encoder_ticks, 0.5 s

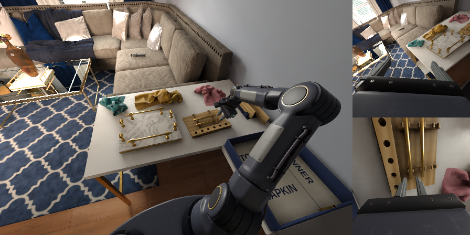R joints 47 32 21 86 -25 44 -108, 499 -468 52, 26 5 -96, 97 -1 26, 24. L joints 38 -9 -17 95 53 77 57, 377 442 370, 81 -40 -42, -56 -73 -38, 110. Torso joints 416. Base. Head -19 47. Camera 47 -26 669, 64 -22 -74, -33 -94 0
2580,2408,2289,3030,1760,2552,822,24,2481,1944,1851,3127,2650,2921,2698,110,416,0,0,2048,1830,2588

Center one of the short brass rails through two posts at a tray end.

2576,2416,2285,3030,1755,2544,826,24,2481,1944,1851,3127,2650,2921,2698,110,416,0,0,2048,1830,2588
